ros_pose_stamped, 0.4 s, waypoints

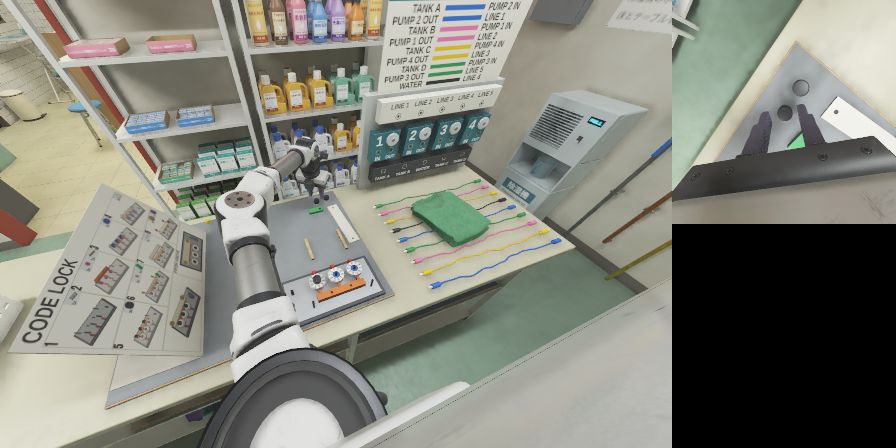R 929 -206 53, 16 -13 -98, -64 -77 0, 37. Base. Camera 244 -29 630, 64 -24 -73, -36 -93 0
pose: {position: {x: 0.9288, y: -0.2062, z: 0.0531}, orientation: {x: 0.935, y: -0.339, z: 0.100, w: 0.035}}
gripper: {position: 0.0369}
base: {forward: 0.0000, left: 0.0000, turn_left: 0.000}

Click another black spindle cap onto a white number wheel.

pose: {position: {x: 0.9288, y: -0.2062, z: 0.0304}, orientation: {x: 0.935, y: -0.338, z: 0.100, w: 0.035}}
base: {forward: 0.0000, left: 0.0002, turn_left: 0.000}
